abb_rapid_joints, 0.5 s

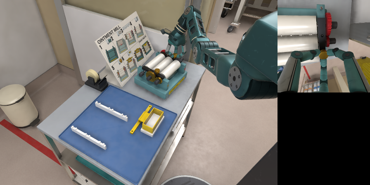R joints 19 60 47 35 -109 82, 644 -151 158, 8 -12 -99, -4 -99 12, 19, tips 0 -20 149, 16 9 150, -14 8 149. Torso joints 680. Base. Camera -151 412 825, 64 -27 -72, -39 -92 0
MoveAbsJ [19.5,59.9,46.8,35.1,-109.2,82.1], vmax, fine, tool0;
g_MoveTo 19.4;
Set_thumb [0.0,-19.5,149.3];
Set_index [15.9,9.2,150.1];
Set_middle [-13.9,8.0,149.3];
Set_torso [679.5];
Set_base [0.0,0.0,0.0];

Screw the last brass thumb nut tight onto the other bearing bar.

MoveAbsJ [17.6,44.5,77.6,22.0,-85.8,139.3], vmax, fine, tool0;
g_MoveTo 4.7;
Set_thumb [0.0,-4.3,141.4];
Set_index [-5.5,-3.3,135.6];
Set_middle [6.1,-3.2,135.7];
